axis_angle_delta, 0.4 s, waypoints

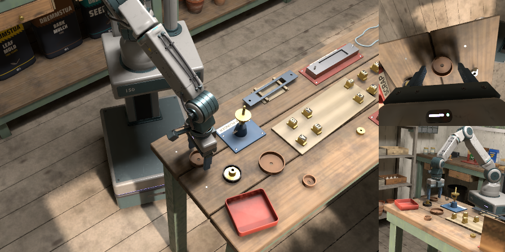R 568 85 846, 1 -1 -100, -97 -24 0, 80. Camera 1253 -134 1890, -60 16 -78, 26 97 0

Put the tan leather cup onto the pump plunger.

position: 0.0 0.0 -1.0; rotation: -0.20 0.80 0.56 0.1
